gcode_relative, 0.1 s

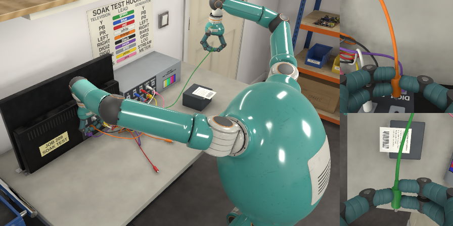R 450 -329 1125, 1 0 -100, 97 23 1, 5, tips 0 -12 128, 12 10 130, -12 11 131. L 622 284 932, 3 -18 -98, 3 98 -17, 4, tips 0 12 129, 12 -9 129, -12 -11 130. Base. Camera -318 931 1785, 52 -63 -57, -77 -64 1

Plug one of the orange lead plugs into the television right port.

T1 G91 G1 X0.0 Y0.0 Z0.0 A0.0 B0.0 C0.0 S0.0
T2 G91 G1 X4.5 Y0.7 Z-0.1 A0.3 B-0.3 C-0.1 S0.0
